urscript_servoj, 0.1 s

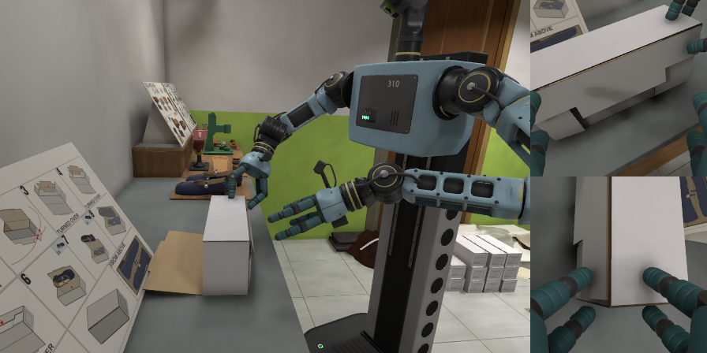R joints 39 43 -58 121 33 -67 79, 493 -71 103, 56 33 -76, 83 -30 48, 39, tips 19 -28 131, 19 27 131, -19 28 131, -19 -28 131. L joints 14 62 -48 131 12 -31 120, 458 104 112, 70 -54 -47, -67 -72 -18, 112, tips 18 67 130, 19 -70 129, -19 -69 129, -19 68 130. Torso joints 682. Base. Camera 782 651 381, -43 -86 -26, -90 43 4
servoj([0.6755, 0.7532, -1.0208, 2.1117, 0.5720, -1.1654, 1.3792]) # right
rq_move(165) # right
set_thumb([0.019, -0.028, 0.131]) # right
set_index([0.019, 0.027, 0.131]) # right
set_middle([-0.019, 0.028, 0.131]) # right
set_ring([-0.019, -0.028, 0.131]) # right
servoj([0.2435, 1.0776, -0.8436, 2.2914, 0.2104, -0.5491, 2.1030]) # left
rq_move(0) # left
set_thumb([0.018, 0.067, 0.130]) # left
set_index([0.019, -0.070, 0.129]) # left
set_middle([-0.019, -0.069, 0.129]) # left
set_ring([-0.019, 0.068, 0.130]) # left
set_torso([0.682])
set_base([0.000, 0.000, 0.0000])

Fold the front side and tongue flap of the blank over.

servoj([0.6772, 0.7489, -1.0242, 2.1020, 0.5814, -1.1677, 1.3733]) # right
rq_move(200) # right
set_index([0.019, 0.018, 0.129]) # right
set_middle([-0.019, 0.029, 0.131]) # right
servoj([0.5565, 1.1422, -0.9987, 2.2829, 0.5940, -0.5935, 1.7537]) # left
rq_move(4) # left
set_thumb([0.018, 0.065, 0.131]) # left
set_index([0.019, -0.064, 0.132]) # left
set_middle([-0.019, -0.063, 0.132]) # left
set_ring([-0.019, 0.064, 0.131]) # left
set_base([0.000, 0.000, 0.0002])
